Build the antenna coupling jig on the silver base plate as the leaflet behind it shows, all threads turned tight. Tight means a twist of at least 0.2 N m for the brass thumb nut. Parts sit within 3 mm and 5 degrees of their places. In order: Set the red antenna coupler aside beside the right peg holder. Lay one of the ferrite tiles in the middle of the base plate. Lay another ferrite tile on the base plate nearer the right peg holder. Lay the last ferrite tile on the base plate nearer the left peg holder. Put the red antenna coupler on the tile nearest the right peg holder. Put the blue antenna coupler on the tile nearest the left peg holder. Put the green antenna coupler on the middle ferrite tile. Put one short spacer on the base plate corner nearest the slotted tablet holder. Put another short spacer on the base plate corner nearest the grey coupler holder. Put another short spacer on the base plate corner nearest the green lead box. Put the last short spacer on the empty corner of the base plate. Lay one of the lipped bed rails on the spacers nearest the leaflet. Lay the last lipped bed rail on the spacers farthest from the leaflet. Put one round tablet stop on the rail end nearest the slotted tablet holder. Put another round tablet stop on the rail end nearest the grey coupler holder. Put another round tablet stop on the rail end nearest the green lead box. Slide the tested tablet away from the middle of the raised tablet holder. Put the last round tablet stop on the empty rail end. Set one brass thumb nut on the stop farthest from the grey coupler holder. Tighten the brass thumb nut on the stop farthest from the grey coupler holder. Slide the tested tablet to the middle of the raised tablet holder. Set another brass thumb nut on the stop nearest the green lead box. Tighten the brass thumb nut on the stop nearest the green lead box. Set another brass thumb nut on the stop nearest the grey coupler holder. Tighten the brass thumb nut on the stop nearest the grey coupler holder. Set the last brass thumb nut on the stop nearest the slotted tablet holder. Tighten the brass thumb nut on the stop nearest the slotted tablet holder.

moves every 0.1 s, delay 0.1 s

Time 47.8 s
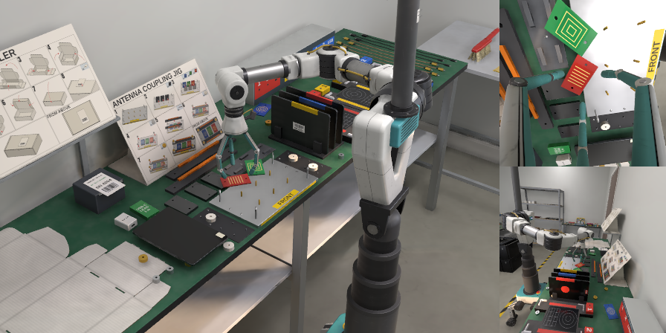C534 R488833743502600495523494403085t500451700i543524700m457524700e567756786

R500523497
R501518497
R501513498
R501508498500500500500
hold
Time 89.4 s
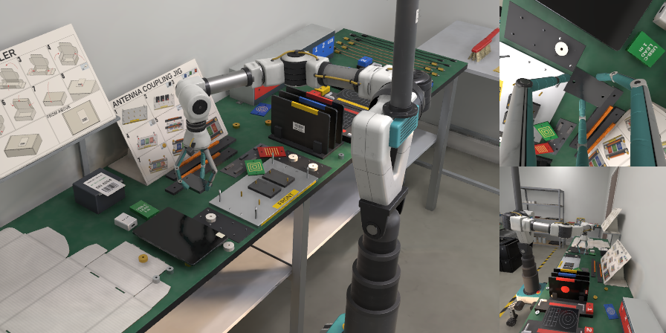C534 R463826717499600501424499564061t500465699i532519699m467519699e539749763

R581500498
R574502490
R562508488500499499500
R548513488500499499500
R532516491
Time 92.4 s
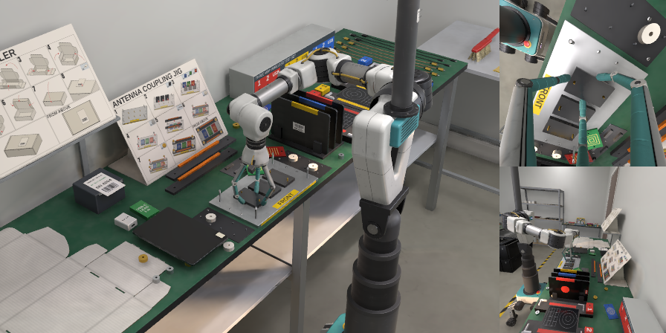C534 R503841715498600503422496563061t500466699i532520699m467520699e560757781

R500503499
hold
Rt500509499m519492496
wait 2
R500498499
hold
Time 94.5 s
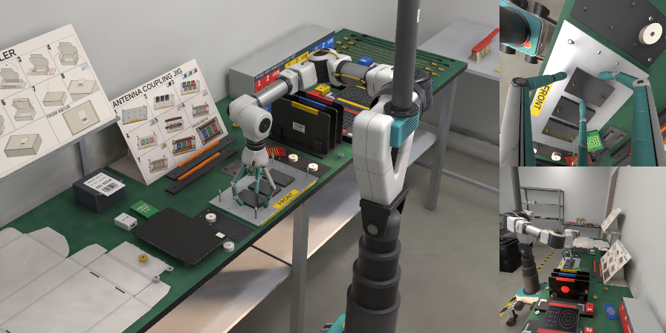C534 R503841715498600502422497563075t500455700i537522699m462523700e560757781

R501481501t500493500i504502500m496502500
R501469508501501501500t500497500m497501500
R503463518501503501500t500500499
R506462536501508502500
R510467551501514502500t500502500
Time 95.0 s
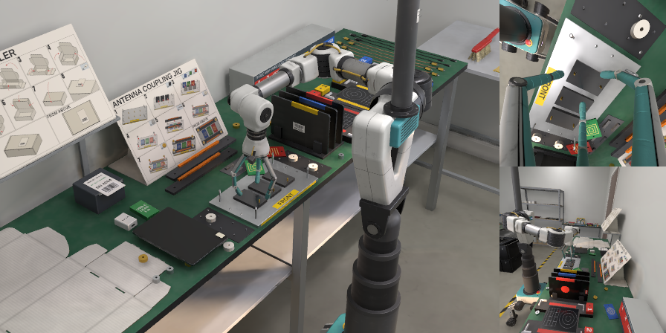C534 R504831720497600504424496565082t500452699i541524699m459524700e564751785

R512475566501519503500
R514484575500521503500
R515491580500522504500
R515495582500522504500
R515498582501523504500
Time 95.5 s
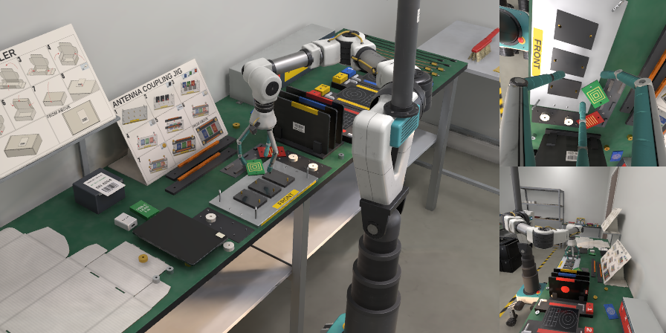C534 R508824747494600505443493582082t500452700i541524699m459524700e582748794

R515500581501522504500
R515503576501521504500e551497509
R515504569500519504500
R514506557500516503500
R512507545500513503500
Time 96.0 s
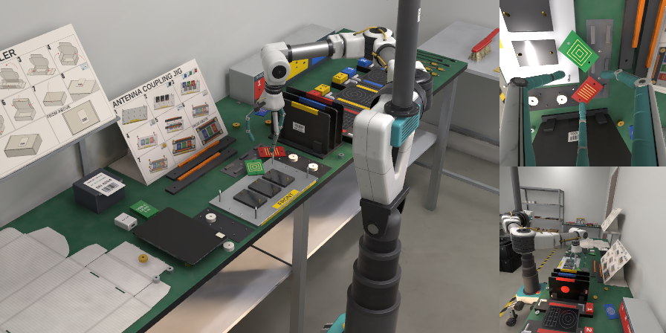C534 R515825781490599507473491596082t500452700i541524699m459524700e608747799

R510508532500510502500
R508508522501507502500
R506507513501505501500
R505505507
R503504504
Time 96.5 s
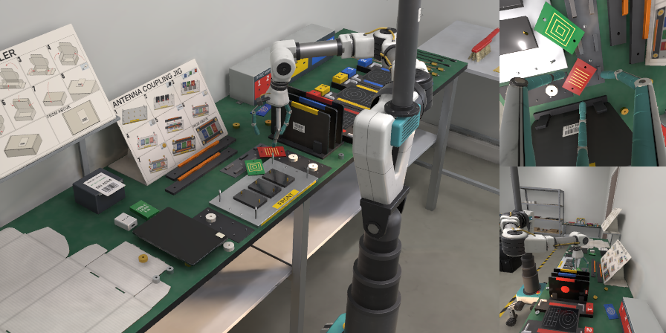C534 R518829791489599508483490598082t500452700i541524699m459524700e614748800

R503502502
hold
R501500499
hold
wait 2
R499505499
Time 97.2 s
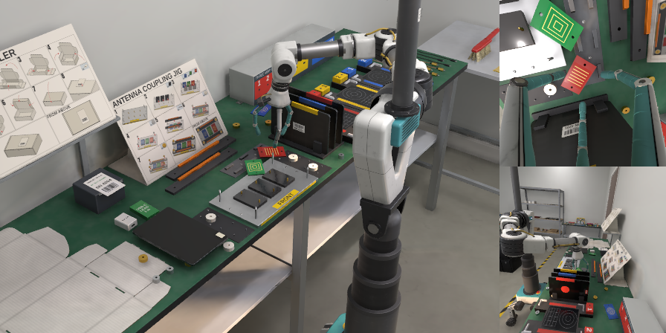C534 R519830792489599509484490598082t500452700i541524699m459524700e615748800

R498513500
R497521500500500499500
R497525501
R497524500
R497522500
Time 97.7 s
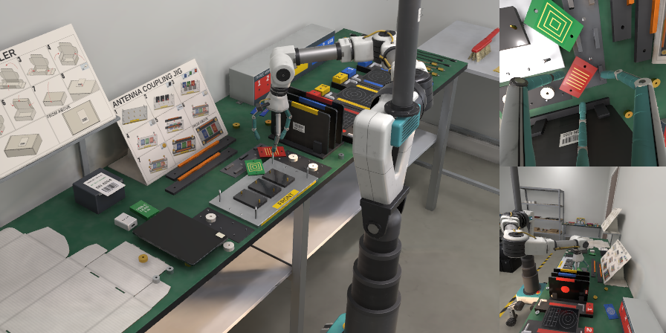C534 R518836793489599508484490598082t500452700i541524699m459524700e613750799

R498516500
R499512499
R500506500
hold
hold
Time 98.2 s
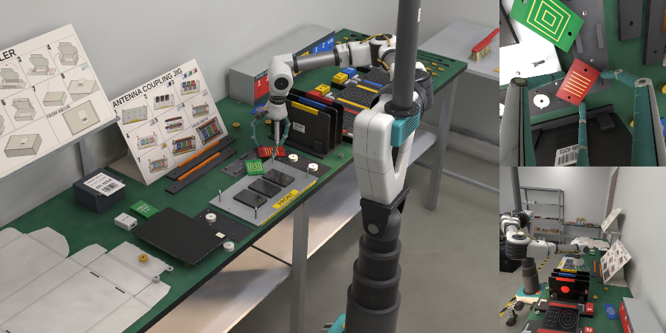C534 R517843793490599508483490598081t500454700i541524699m459524700e611753799

Rt500503500i498498500m503499500
Rt500508500i493496500m507496500
R500499498t500506500i490494500m510494500
Rt500501500i499499500m501499500
Rt500506499i497496499m504496499
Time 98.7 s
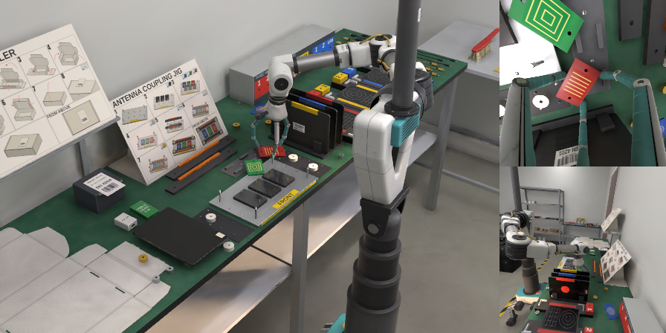C534 R517843793489599508483490598075t500456700i537523700m463523700e611753799

Rt500509499i496495499m505494499
Rt500510499i494493499m507493499
Rm506492499
Rt500509499
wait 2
R500492499i496493499m504492499
R500483498
R500470495
R502462491500501500500i497493499
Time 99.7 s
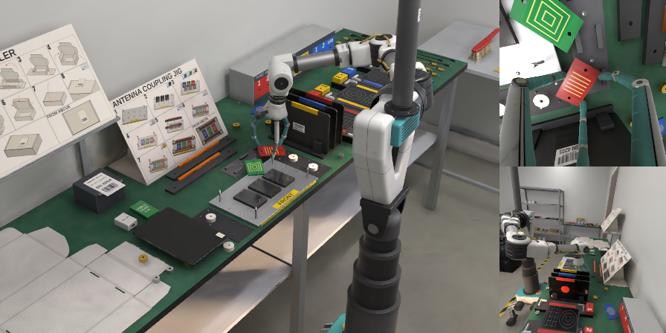C534 R517842793489599508484490598073t500455700i535522699m464522700e611753799

R503461485499505499500
R504466479498510499500e499487501
R505472465497519499500
R507477451496526499500i498493500m503492499
R510484436495532498500
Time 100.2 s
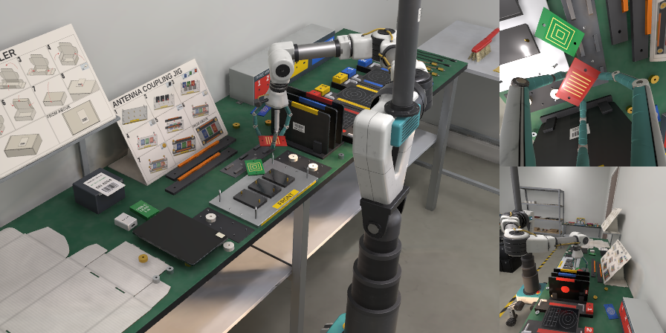C534 R518828787491599508493492599073t500455700i536521699m464522700e612748800

R512491429495536497500
R512501430495536497500
R511509436496533497500
R509516450497528498500
R507521463497523498500
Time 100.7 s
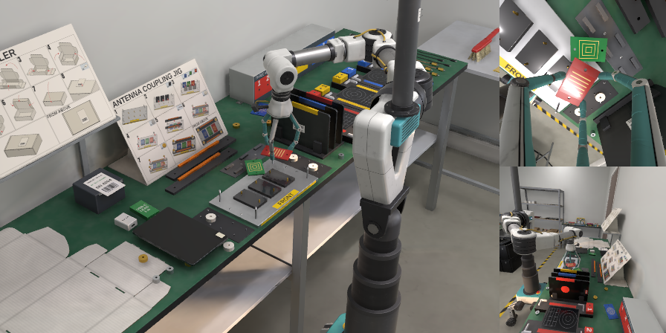C534 R523826759497600504543498590073t500455700i536521700m464521700e601750798

R504521477498517498500
R502519487498512499500e497507499
R501514494499508499500e498504499
R501510498499505500500
R500506499
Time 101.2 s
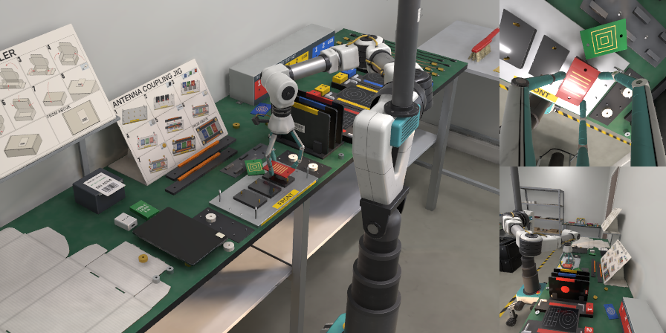C534 R524834751499600502560499580073t500455700i536521700m464521700e598753798

R500504499500501500500
hold
hold
hold
hold
